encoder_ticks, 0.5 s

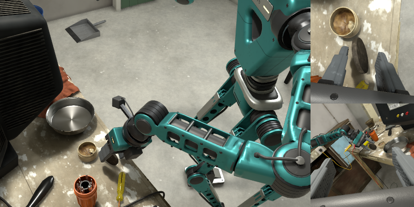R joints 34 42 -7 82 -55 85 -43, 497 -236 255, 13 99 -7, 91 -15 -39, 94. L joints 53 60 -65 102 -114 59 -31, 516 264 42, 41 -22 -89, -88 -35 -32, 46. Torso joints 156. Camera 524 760 721, -15 -70 -70, -99 14 8
2436,2522,1972,2980,1427,3017,1562,94,2655,2727,1312,3207,749,2724,1691,46,156

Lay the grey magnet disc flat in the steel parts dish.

2436,2522,1972,2980,1427,3017,1562,94,2527,2803,1381,3218,852,2489,1857,32,156
